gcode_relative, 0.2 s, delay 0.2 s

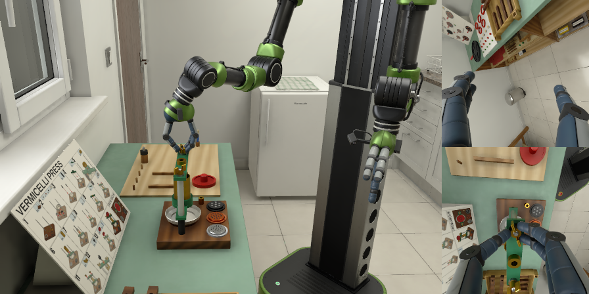R 637 -169 241, -5 3 -100, -85 53 5, 11, tips 0 -16 145, 12 12 147, -12 14 147. L 473 365 258, 67 24 -70, -66 -24 -71, 126, tips 0 75 145, 12 -74 147, -12 -74 147. Base. Camera 1292 731 683, -62 -69 -37, -74 67 1

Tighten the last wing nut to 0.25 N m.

T1 G91 G1 X-0.5 Y-0.1 Z0.4 A0.0 B0.0 C-14.2 S0.0
T1 M100 (thumb) 0.0 6.1 -3.0
T1 M100 (index) 0.0 -4.1 -1.5
T1 M100 (middle) 0.0 -4.9 -3.1
